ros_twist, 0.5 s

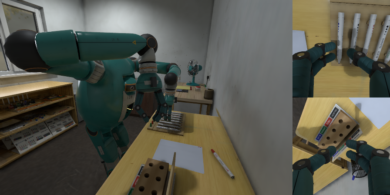R 389 -377 238, 14 -16 -98, 77 64 0, 17, tips 0 -18 145, 12 17 147, -12 17 147. L 399 -38 88, 0 0 -100, 0 100 0, 20, tips 0 19 145, 12 -18 146, -12 -18 146. Base. Camera 501 -767 428, -30 91 -28, 95 32 1

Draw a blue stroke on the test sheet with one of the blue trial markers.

right_twist: {linear: {x: 0.000, y: 0.000, z: 0.000}, angular: {x: 0.00, y: 0.00, z: 0.00}}
right_gripper: {position: 0.018}
right_thumb: {thumb_x: 0.000, thumb_y: 0.000, thumb_z: 0.000}
right_index: {index_x: 0.000, index_y: 0.000, index_z: 0.000}
right_middle: {middle_x: 0.000, middle_y: 0.000, middle_z: 0.000}
left_twist: {linear: {x: 0.015, y: -0.007, z: -0.094}, angular: {x: 0.00, y: 0.00, z: 0.00}}
left_gripper: {position: 0.020}
left_thumb: {thumb_x: 0.000, thumb_y: 0.000, thumb_z: 0.000}
left_index: {index_x: 0.000, index_y: 0.000, index_z: 0.000}
left_middle: {middle_x: 0.000, middle_y: 0.000, middle_z: 0.000}
cmd_vel: {linear: {x: 0.000, y: 0.000}, angular: {z: 0.000}}
